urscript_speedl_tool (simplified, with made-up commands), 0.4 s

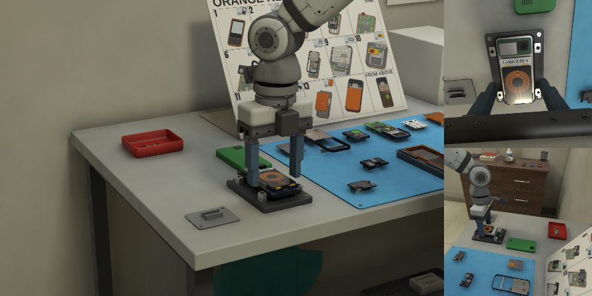R 80 448 1099, 0 100 0, 89 0 46, 68. Camera 490, 0 34 94, 100 1 0

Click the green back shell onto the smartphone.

speedl(in_tool([0.028, 0.007, -0.030, 0.00, 0.00, 0.00]), a=5)
rq_move(98)
